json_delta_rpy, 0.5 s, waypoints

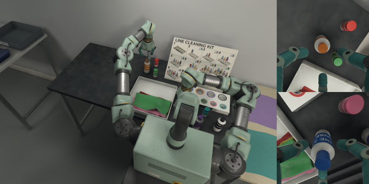R 387 8 91, 0 0 -100, -87 -49 0, 59, tips 0 -38 147, 33 19 147, -33 19 147. L 674 317 161, 16 3 -99, 85 -51 13, 60, tips 0 38 147, 33 -19 147, -33 -19 147. Base. Camera -291 33 946, 61 22 -76, 35 -94 0

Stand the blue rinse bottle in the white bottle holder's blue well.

{"right": {"position": {"x": -0.3, "y": -0.4, "z": -12.7}, "rotation": {"roll": 0.1, "pitch": 0.0, "yaw": 0.0}, "thumb": {"thumb_x": 0.0, "thumb_y": 0.4, "thumb_z": -0.1}, "index": {"index_x": -0.7, "index_y": -0.5, "index_z": -0.1}, "middle": {"middle_x": 0.6, "middle_y": -0.2, "middle_z": -0.1}}, "left": {"position": {"x": 12.3, "y": 2.6, "z": -4.8}, "rotation": {"roll": -0.3, "pitch": 0.3, "yaw": 0.0}, "thumb": {"thumb_x": 0.0, "thumb_y": 0.1, "thumb_z": 0.0}, "index": {"index_x": 0.1, "index_y": 0.0, "index_z": -0.1}, "middle": {"middle_x": -0.2, "middle_y": 0.1, "middle_z": -0.1}}, "base": {"forward": 0.0, "left": 0.1, "turn_left": 0.0}}
